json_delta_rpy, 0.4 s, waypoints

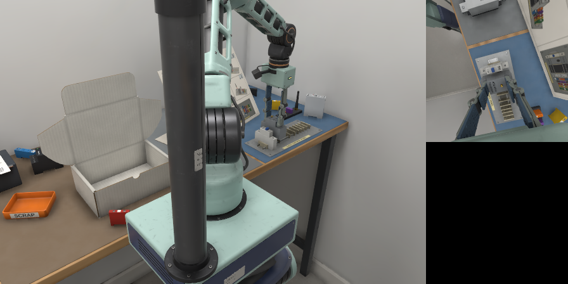R 277 -490 104, 0 0 -100, 100 0 0, 43. Base. Camera -419 376 617, 67 -56 -49, -65 -76 0

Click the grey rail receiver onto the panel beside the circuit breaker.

{"arm": {"position": {"x": -0.1, "y": 0.7, "z": -9.4}, "grip": 0.24}}
